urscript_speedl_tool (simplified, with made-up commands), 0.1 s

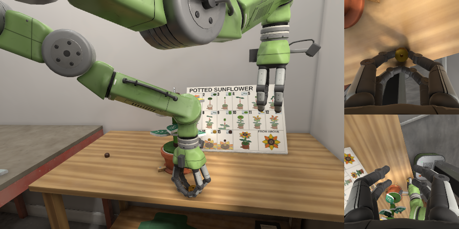R 239 123 505, 0 100 0, -48 0 -88, 49, tips 18 -33 147, 18 32 147, -18 32 146, -18 -32 147. L 29 388 542, 0 100 0, 83 0 -56, 22, tips 19 19 146, 18 -19 146, -18 -5 141, -18 6 141. Base. Camera 402, -2 26 97, 100 7 0

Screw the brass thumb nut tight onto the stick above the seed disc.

right: speedl(in_tool([0.000, 0.000, 0.000, 0.00, 0.00, 0.00]), a=5)
right: rq_move(156)
right: set_thumb([0.000, 0.000, 0.000])
right: set_index([0.000, 0.000, 0.000])
right: set_middle([0.000, 0.000, 0.000])
right: set_ring([0.000, 0.000, 0.000])
left: speedl(in_tool([0.001, -0.001, -0.052, 0.00, 0.00, 0.00]), a=5)
left: rq_move(241)
left: set_thumb([0.000, -0.009, -0.003])
left: set_index([0.000, 0.013, -0.008])
left: set_middle([0.000, 0.000, 0.000])
left: set_ring([0.000, 0.000, 0.000])
set_base([0.000, 0.000, 0.00])
